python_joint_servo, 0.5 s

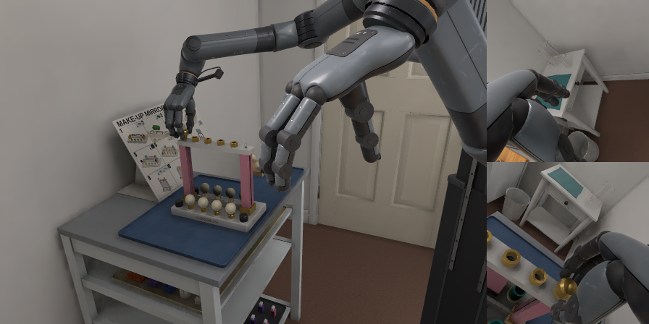R joints 10 66 -10 79 97 -64 -59, 527 -491 1034, 0 -1 -100, 67 74 0, 32, tips 17 22 124, 26 71 125, 6 71 125, -13 40 67. L joints 5 1 -12 140 -7 -108 10, 452 203 1199, 0 0 -100, -100 0 0, 96, tips 17 13 122, 29 -106 123, 6 -107 125, -18 -107 121. Torso joints 868. Camera 627 522 1346, -24 -89 -38, -96 28 -4
right.servo_j([0.173, 1.145, -0.173, 1.385, 1.696, -1.119, -1.026])
right.gripper.move(0.032)
right.move_thumb(0.017, 0.022, 0.124)
right.move_index(0.026, 0.071, 0.125)
right.move_middle(0.006, 0.071, 0.125)
right.move_ring(-0.013, 0.040, 0.067)
left.servo_j([0.092, 0.010, -0.210, 2.441, -0.125, -1.892, 0.167])
left.gripper.move(0.096)
left.move_thumb(0.017, 0.013, 0.122)
left.move_index(0.029, -0.106, 0.123)
left.move_middle(0.006, -0.107, 0.125)
left.move_ring(-0.018, -0.107, 0.121)
torso.move(0.868)

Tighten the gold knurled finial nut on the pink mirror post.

right.servo_j([0.619, 0.988, -0.361, 0.858, 1.686, -1.678, -1.837])
right.gripper.move(0.017)
right.move_thumb(0.017, 0.033, 0.122)
right.move_index(0.025, 0.064, 0.125)
right.move_middle(0.006, 0.066, 0.124)
right.move_ring(-0.013, 0.040, 0.066)
left.servo_j([0.088, 0.009, -0.218, 2.450, -0.130, -1.896, 0.169])
